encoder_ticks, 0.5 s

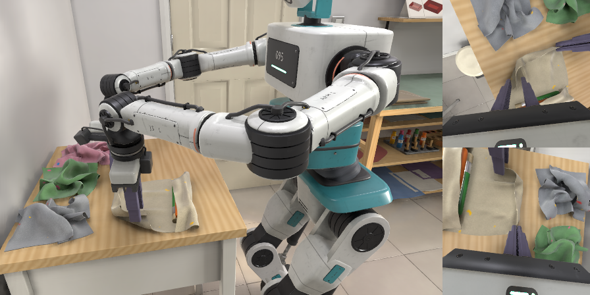R joints 79 14 -83 64 -94 74 -41, 583 -14 820, 8 28 -96, 100 -4 7, 2. L joints 82 36 -85 83 92 -80 38, 528 149 834, 0 -21 -98, -15 -97 21, 28. Torso joints 305. Base. Camera 470 790 1270, -19 -89 -41, -98 21 0
2948,2210,1108,2772,977,2892,1584,2,2981,2461,1076,2997,3094,1134,2478,28,305,0,0,2048

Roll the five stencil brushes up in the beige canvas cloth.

2947,2209,1107,2770,976,2892,1583,5,2977,2455,1055,2994,3092,1158,2488,28,305,0,0,2048
